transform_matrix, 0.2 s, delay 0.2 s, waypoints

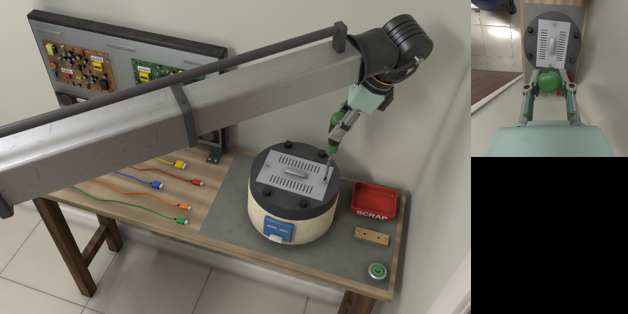R 713 -647 319, -5 34 -94, 99 13 -1, 32. Base. Camera -15 -709 986, 63 25 -73, 37 -93 0
matrix: -0.123 0.991 -0.051 0.713 0.930 0.133 0.342 -0.647 0.346 -0.006 -0.938 0.319; gripper: 0.032
base: 0.000 0.000 0.000

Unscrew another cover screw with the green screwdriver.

matrix: 0.404 0.904 0.143 0.711 0.847 -0.428 0.315 -0.644 0.346 -0.006 -0.938 0.322; gripper: 0.000
